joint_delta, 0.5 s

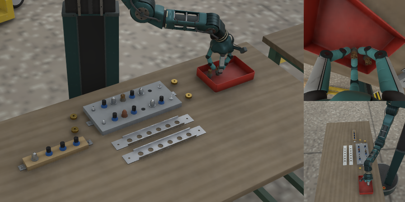R joints -83 30 57 26 -54 138, 104 521 38, 0 0 -100, 44 -90 0, 24, tips 0 -20 152, 17 10 152, -18 10 152. Torso joints 813. Base. Camera 1784 60 1229, -77 9 -63, 8 100 4

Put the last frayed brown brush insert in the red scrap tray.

R518434696465385569503t500499500i501500500m499501500
